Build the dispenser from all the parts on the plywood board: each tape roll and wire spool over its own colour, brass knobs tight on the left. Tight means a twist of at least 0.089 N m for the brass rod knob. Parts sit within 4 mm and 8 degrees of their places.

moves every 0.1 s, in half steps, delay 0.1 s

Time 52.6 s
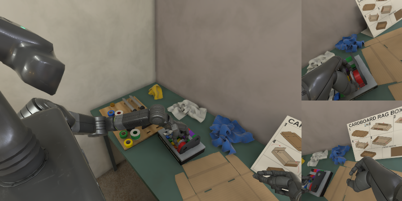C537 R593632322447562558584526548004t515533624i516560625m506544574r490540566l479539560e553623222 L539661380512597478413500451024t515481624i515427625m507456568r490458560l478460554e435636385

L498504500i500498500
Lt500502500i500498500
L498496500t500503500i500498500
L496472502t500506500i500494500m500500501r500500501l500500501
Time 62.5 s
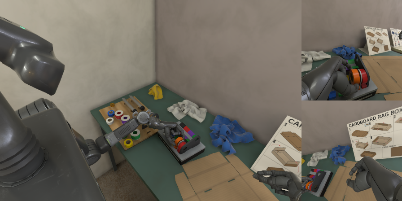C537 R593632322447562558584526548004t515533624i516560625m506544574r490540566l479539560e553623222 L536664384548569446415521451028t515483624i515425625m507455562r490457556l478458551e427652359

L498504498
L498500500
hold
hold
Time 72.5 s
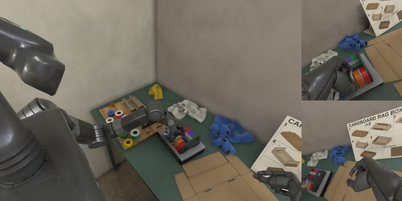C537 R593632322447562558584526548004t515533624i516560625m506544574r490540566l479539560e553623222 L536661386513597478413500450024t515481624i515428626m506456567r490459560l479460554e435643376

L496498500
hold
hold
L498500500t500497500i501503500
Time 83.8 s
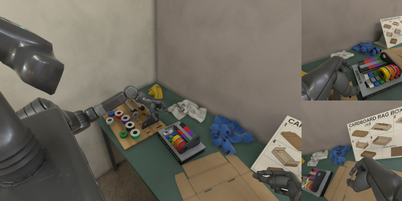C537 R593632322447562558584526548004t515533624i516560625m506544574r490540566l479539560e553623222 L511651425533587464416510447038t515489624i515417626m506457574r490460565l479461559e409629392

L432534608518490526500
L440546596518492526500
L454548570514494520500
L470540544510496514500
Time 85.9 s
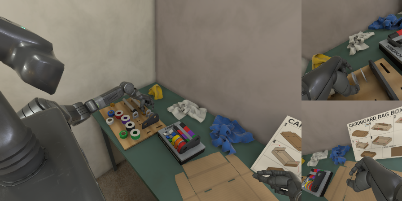C537 R593632322447562558584526548004t515533624i516560625m506544574r490540566l479539560e553623222 L495669451515597479419500441033t515486625i515420626m506457574r490460566l478461559e410626396

Lt500499500
Lt500501500i500499500
Lt500501500
hold
Lt500495500i500505500
hold
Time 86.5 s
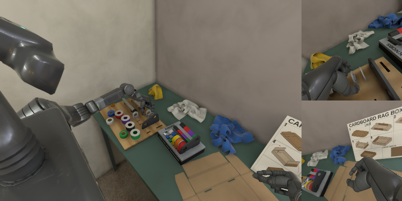C537 R593632322447562558584526548004t515533624i516560625m506544574r490540566l479539560e553623222 L495670451515597479419500441032t515486625i515421625m506457575r490460567l478461560e410626396

Lt500495500i500505500
Lt500496500i500505500
Lt500496500i500505500
Lt500499500i500502500
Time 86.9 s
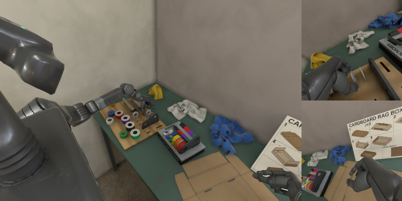C537 R593632322447562558584526548004t515533624i516560625m506544574r490540566l479539560e553623222 L495670451515597479419500441024t515481625i515426626m506457575r490460567l478461560e410626396

Lt500496499i500504499m500500499r500500499l501500499
Lt500495499m500500497r500500497l501500497
L500486498t500494499i500506499
L500466498m500500497r500500497l500500497
L502434494m500500497r500500497l500500498
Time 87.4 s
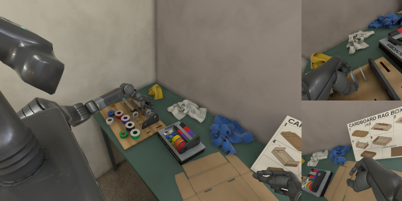C537 R593632322447562558584526548004t515533624i516560625m506544574r490540566l479539560e553623222 L495669451515597479419500441024t515480624i515427625m506457572r490460564l479461557e410625396

L508406486m500500497l500499498
L518388470500502500500
L528386452500504500500m500499498r500499498l500499499
L542402430500504500500
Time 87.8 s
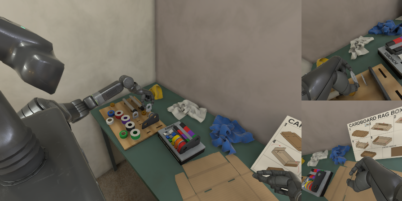C537 R593632322447562558584526548004t515533624i516560625m506544574r490540566l479539560e553623222 L497651447515597480419500441024t515480624i514427625m506457569r490460561l479460555e409620400

L556428410500506500500
L566456392
L570476384498506500500
L572490382498506498500
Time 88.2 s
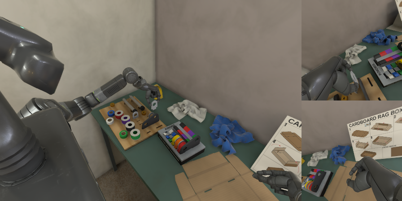C537 R593632322447562558584526548004t515533624i516560625m506544574r490540566l479539560e553623222 L508638430514597479417500444024t515480624i514427625m506456567r490459560l478460555e415621400

L572500382500506498500e560534478
L572512384500506500500
L570522386498506500500
L558538404498506500500
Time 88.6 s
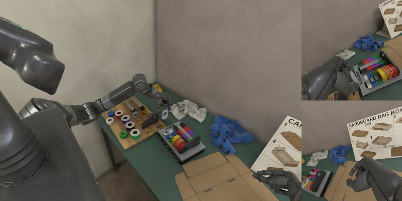C537 R593632322447562558584526548004t515533624i516560625m506544574r490540566l479539560e553623222 L523639407513597478415500447024t515480624i514427625m506456567r490459560l478460555e427628395

L540556430
L522562458500502498500
L512556474500502498500
L508546484
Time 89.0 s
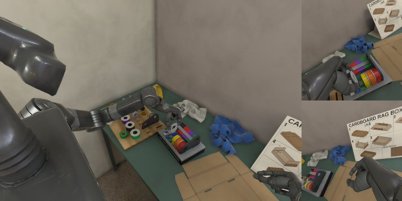C537 R594632322447562558584526548004t515533624i516560625m506544574r490540566l479539560e553623222 L531650394513597478414500449024t515480624i514427625m506456567r490459560l478460555e430634389

L504534490
L502522494
L500514496
L500508498
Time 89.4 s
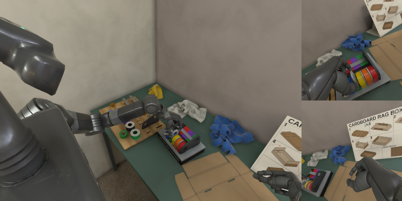C537 R593632322447562558584526548004t515533624i516560625m506544574r490540566l479539560e553623222 L532656392513597477414500450024t515480624i514427625m506456567r490459560l478460555e430636387

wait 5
L496498500
hold
hold
hold
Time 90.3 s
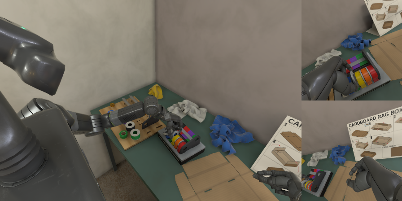C537 R593632322447562558584526548004t515533624i516560625m506544574r490540566l479539560e553623222 L532657392513597477414500450024t515480624i514427625m506456567r490459560l478460555e430636387

L498500496502502500500
L500504492
L500508494
L498510496
L498510500
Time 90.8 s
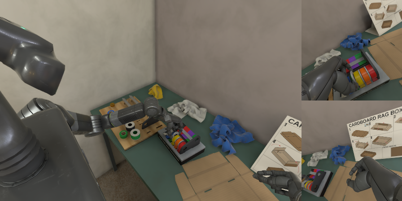C537 R593632322447562558584526548004t515533624i516560625m506544574r490540566l479539560e553623222 L532659391513597478413500451024t515480624i514427625m506456567r490459560l478460555e430636386

L498510500
hold
hold
hold
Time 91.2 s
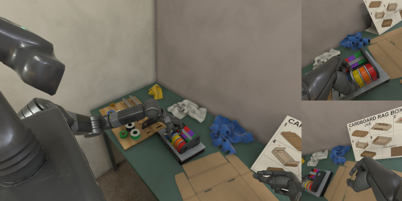C537 R593632322447562558584526548004t515533624i516560625m506544574r490540566l479539560e553623222 L532661391513597478413500451024t515480624i514427625m506456567r490459560l478460555e429637386

L498500500t499496500i501504500
L498504500t500499500i501501500
L498506498t500501500i500499500
Lt501501500
L496500500t500502500i499498500
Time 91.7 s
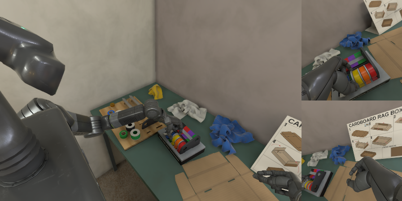C537 R593632322447562558584526548004t515533624i516560625m506544574r490540566l479539560e553623222 L532662391513597478413500451026t514481625i515426625m506456567r490459560l478460555e429637385

L496496500t500503500i500498500
L496476502t500506500i500494500m500500501r500500501l500500501
L496450504502502500500t500507500i500492500m500501504r500500502l500500502
L492416506508508500500i500494500m500501505r500500503
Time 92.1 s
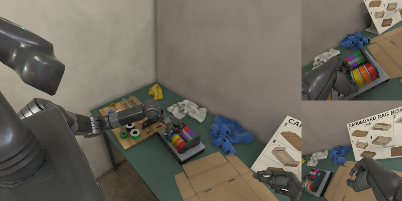C537 R593632322447562558584526548004t515533624i516560625m506544574r490540566l479539560e553623222 L532659391513597478413500451032t514486625i514422625m506456568r490459560l478460555e430636387

L484394504514516500500m500500505r500500503l500500502
L456396506524526498500m500500503
L424412512534536498500r500500502l500500502
L394442518540544496500r500500502
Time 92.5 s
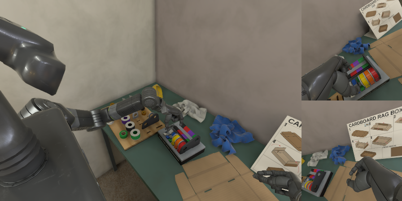C537 R594632322447562558584526548004t515533624i516560625m506544574r490540566l479539560e553623222 L527641393511599489408506462038t514490625i514417625m506456574r490459564l478460557e426628395

L378466520540546496500
L370484522540546498500r500501501l501501501
L372492522540544498500
L404496514530534498500
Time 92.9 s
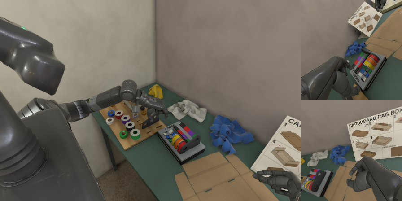C537 R593632322447562558584526548004t515533624i516560625m506544574r490540566l479539560e553623222 L504635398514598513401515495038t515490625i514417625m506457574r490460566l478460559e396616399

L440500508518522500500
L462502506512514500500
L466504508512512500500
L464502506512512500500
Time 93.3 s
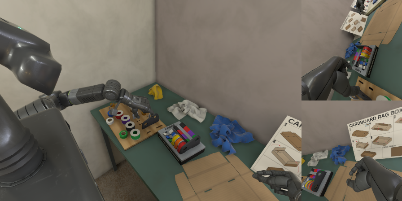C537 R593632322447562558584526548004t515533624i516560625m506544574r490540566l479539560e553623222 L491635400518595524402515512038t515490625i514417625m506457574r490460566l479461559e382603398

L464502506510512500500e454412502
L462502506510512500500e456404500
L466504504510512498500e464428492
L470508502510512498500e468470482
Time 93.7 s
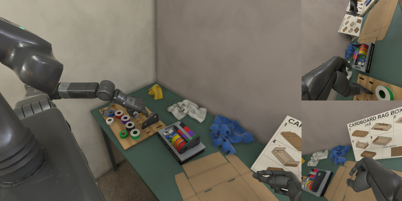C537 R593632322447562558584526548004t515533624i516560625m506544574r490540566l479539560e553623222 L484635402520593530403514521038t515490625i514417625m506457574r490460566l479461559e373588398

L470510502510512500500e468520470
L468512506510510500500e468546460
L468512506510510500500e468552456
L468512506512512500500
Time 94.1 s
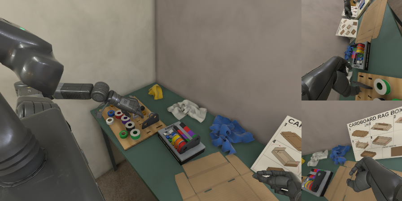C537 R593632322447562558584526548004t515533624i516560625m506544574r490540566l479539560e553623222 L479637403524591534405513530038t515490625i514417625m506457574r490460566l479461559e367594391

L468512504510512500500
L468512504510510500500
L458528508516516500500
L438558512524526500500
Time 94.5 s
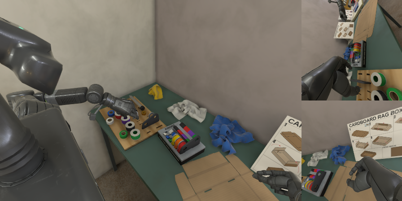C537 R593632322448562558584526548004t515533624i516560625m506544574r490540566l479539560e553623222 L473640404527588539408511538038t515490625i514417625m506457574r490460566l479461559e361599382

L424586514530532498500e454532412
L434606512530530498500e470546416
L454608508524526498500e488544442
L478586504516518500500
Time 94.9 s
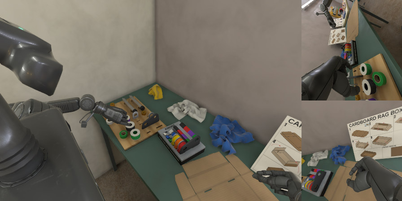C537 R593632322448562558584526548004t515533624i516560625m506544574r490540566l479539560e553623222 L460657407536580548417504556038t515490625i514417625m506457574r490460566l479461559e355607367

L490560502510512500500
L498532500
L500516500
hold
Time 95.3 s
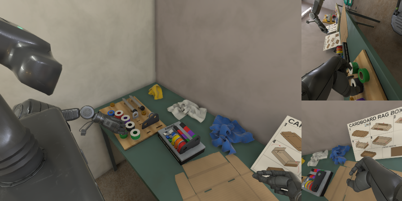C537 R593632322448562558584526548004t515533624i516560625m506544574r490540566l479539560e553623222 L458667407540577550421501562038t515490625i514417625m506457574r490460566l479461559e356610365

hold
hold
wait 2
L504500500
hold
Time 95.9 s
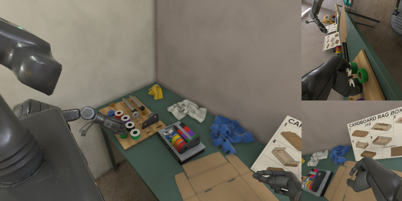C537 R593632322448562558584526548004t515533624i516560625m506544574r490540566l479539560e553623222 L458668407540577550422501562038t515490625i514417625m506457574r490460566l479461559e356610365

L504500502502500500500
L502498502
hold
hold
L500514500
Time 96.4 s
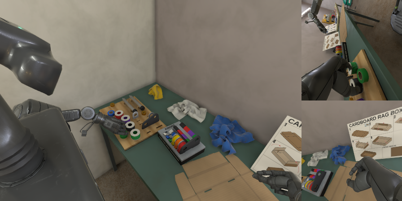C537 R593632322448562558584526548004t515533624i516560625m506544574r490540566l479539560e553623222 L458668407540576551422500562038t515490625i514417625m506457574r490460566l479461559e356610365

L500530500
L500540500
L502536500
L502524500
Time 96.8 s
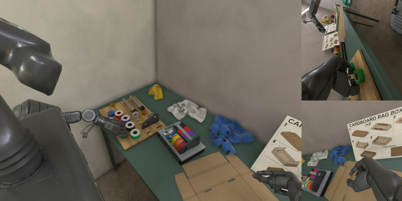C537 R593632322448562558584526548004t515533624i516560625m506544574r490540566l479539560e553623222 L458674407540576551421500562038t515490625i514417625m506457574r490460566l479461559e357613365

hold
hold
hold
Lt501496500i501505500
hold
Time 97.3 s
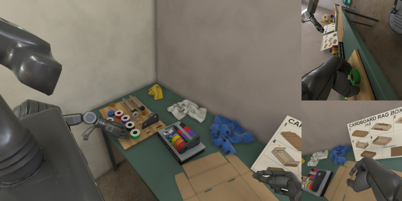C537 R593632322448562558584526548004t515533624i516560625m506544574r490540566l479539560e553623222 L458676407540576551421500562038t515490625i514417625m506457574r490460566l479461559e358614365

Lt500496500i500505500
Lt500496500i500505500
Li500505500
Lt500496500i500505500
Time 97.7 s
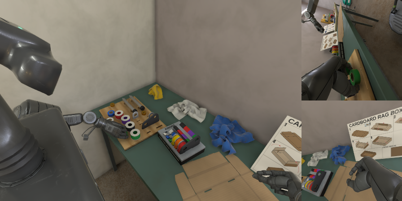C537 R593632322448562558584526548004t515533624i516560625m506544574r490540566l479539560e553623222 L458676407540576551422500562030t515485625i515424626m506457574r490460566l479461559e358614365

Lt500495499i500506499
Lt501488498i501512498m500500497r500500497l500500498
Lt501482497i502517496
Lt501483497m500500497r500500497l501500497
L502486500498500500500t501481497i502518496m500500497r500500497
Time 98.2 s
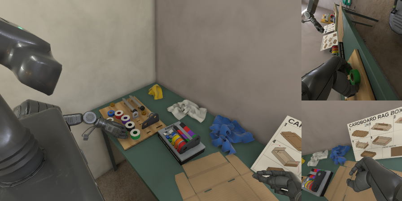C537 R593632322448562558584526548004t515533624i516560625m506544574r490540566l479539560e553623222 L458676407540576551422500562028t515484624i515426625m506457571r490460563l479461558e358614365

L504464498496498500500m500500497r500500497l501499498
L516434498486494500500m500500497r500500497l500500498
L534410498468486500500
L556402498454478500500m500500497r500500497l500500498e522464570
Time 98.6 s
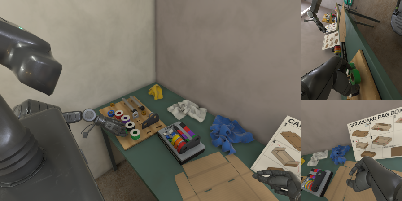C537 R593632322448562558584526548004t515533624i516560625m506544574r490540566l479539560e553623222 L460668407539579547420504560028t515484624i515426625m506456568r490460560l479460555e357609369

L572412498444474498500e536464584
L586434496442472498500e552466592
L592456494442472498500m500499498r499499499l500499498
L590472494446474498500
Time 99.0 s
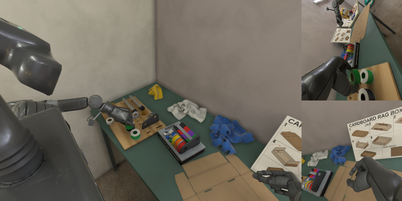C537 R593632322448562558584526548004t515533624i516560625m506544574r490540566l479539560e553623222 L474653405534592521411523540028t515484624i515426625m506456565r491460558l479460553e367603386

L586482494450476498500e568542540
L582490494454478498500m500499499r500499499l500499499e570580514
L592496490450476496500
L598500490446474496500
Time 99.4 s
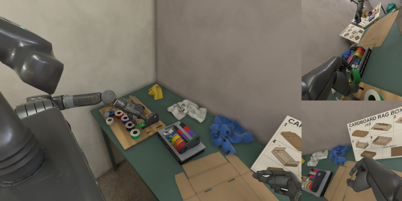C537 R593632322447562558584526548004t515533624i516560625m506544574r490540566l479539560e553623222 L491650403533594495407533515029t515484624i515426625m506455563r490459557l478459551e381614392

L604502490442472498500r500498499
L602506490442472498500
L596512490442472498500
L588520492444472496500
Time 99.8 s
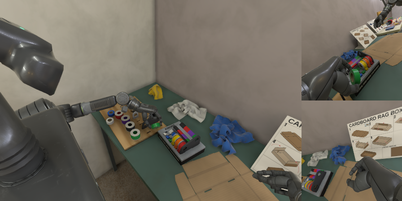C537 R593632322448562558584526548004t515533624i516560625m506544574r490540566l479539560e553623222 L511651400538586465407534485029t515484624i515426625m506455563r490457556l478458551e399627392

L574532492446474498500
L562544492448474498500
L544548492460480498500
L528544492474486498500
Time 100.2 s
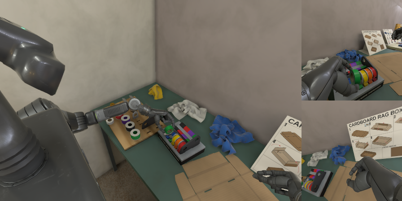C537 R593632322447562558584526548004t515533624i516560625m506544574r490540566l479539560e553623222 L526657398546568444413524458029t515484624i515426625m506455563r490457556l478458551e411636386

L514532494488492500500
L504518496494496500500
L500506498
hold
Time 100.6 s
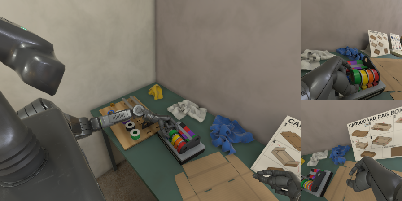C537 R593632322447562558584526548004t515533624i516560625m506544574r490540566l479539560e553623222 L529663397549563440415521451029t515484624i515426625m506455563r490457556l478458551e414639383

hold
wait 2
L496498500
hold
L496496500
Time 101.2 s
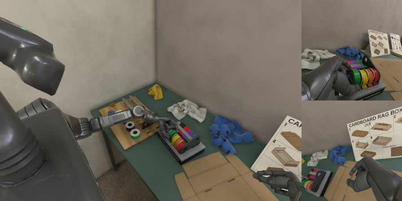C537 R593632322447562558584526548004t515533624i516560625m506544574r490540566l479539560e553623222 L529663397550563440415521451029t515484624i515426625m506455563r490457556l478458551e413639383

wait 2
L498498498
hold
L500502496
L504508492
L506510490
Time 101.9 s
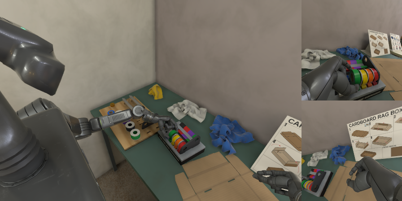C537 R593632322447562558584526548004t515533624i516560625m506544574r490540566l479539560e553623222 L529664396550563440415521451029t515484624i515426625m506455563r490457556l478458551e413639383

L504510494
L500506498
hold
Lt499482497
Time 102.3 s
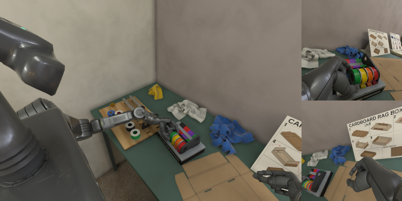C537 R593632322447562558584526548004t515533624i516560625m506544574r490540566l479539560e553623222 L530665395550563440415521451029t516484624i515426625m506455563r490457556l478458551e414639382

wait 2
L498500500502500498500t499489498i501511498
L498500498502500496500t500498500i500502500
L496500498502500496500t500501500i500499500
L498500498502500496500t499502500i500499500
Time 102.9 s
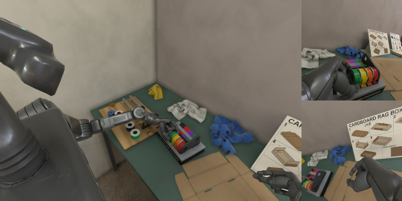C537 R593632322447562558584526548004t515533624i516560625m506544574r490540566l479539560e553623222 L530665395550563441415522452030t516485624i514425625m506455563r490457556l478458551e414640382

Lt500502500i501499500
L498494502t500503500i500498500
L492478510t500506500i501494500m500501503r500502502l500501502
L486456520502500502500t499504500m500501506r500501504l500501503
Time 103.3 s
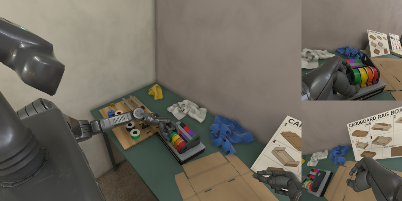C537 R593632322447562558584526548004t515533624i516560625m506544574r490540566l479539560e553623222 L530665395551563441416523452034t516487624i515422625m506455563r490457556l478458551e413640382

L480424532506498508500t499501500r500503505l501502506
L474404542512496516500i500499500m500500506r500501506
L458412566518492524500m500501505r500500504l500500503
L442434590522492530500m500501504r500499503l500500502
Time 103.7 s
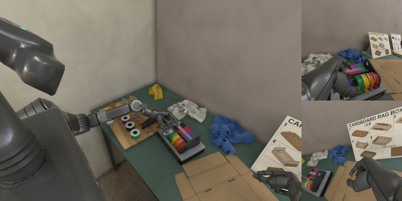C537 R593632322447562558584526548004t515533624i516560625m506544574r490540566l479539560e553623222 L526651403547569446415520451038t515489624i515417625m506456571r490460562l479460557e409630392

L432462606524490532500m500500503r500500502l500500502
L430482612524490532500r500500502
L430508612524490532500m500500501
L432528606524492532500r500500501
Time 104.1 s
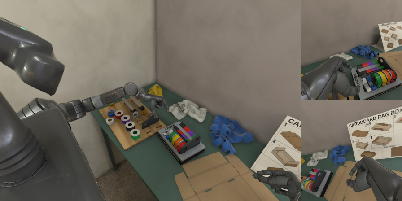C537 R593632322447562558584526548004t515533624i516560625m506544574r490540566l479539560e553623222 L512645424534585461415510448038t515489624i515417625m506456574r490459565l478460559e404618400

L442556590522492530500l501501501
L454574572520492528500
L470572544514494520500
L484554524510498512500
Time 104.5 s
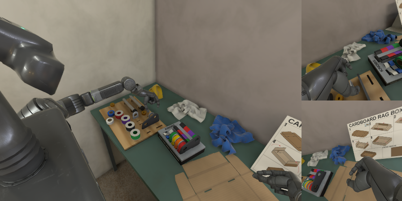C537 R593632322447562558584526548004t515533624i516560625m506544574r490540566l479539560e553623222 L501657442518595475417500444037t515489624i515417625m506457574r490460566l479461560e405616402

L492532510506498506500
L496516504
hold
L500500498
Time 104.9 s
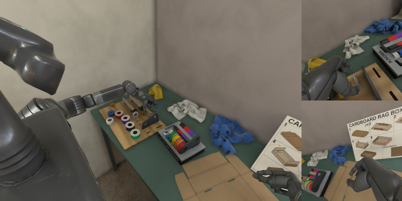C537 R593632322447562558584526548004t515533624i516560625m506544574r490540566l479539560e553623222 L500664444514597478418499443037t515489624i515417625m506457574r490460566l479461560e406617401

hold
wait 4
L500498496
hold
hold
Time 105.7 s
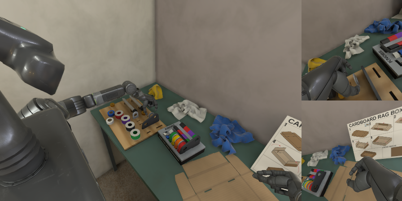C537 R593632322447562558584526548004t515533624i516560625m506544574r490540566l479539560e553623222 L500664444514597478418499443037t515489624i515417625m506457574r490460566l479461560e406617401

hold
L498510498502500500500t500498500i500503500
L498522498t500497500i500504500m500500499l500500499
L498530498t500495500i500505500m500500497r500500497l500500498
L498526500t500499500i500501500m499500500r500500501l500499500
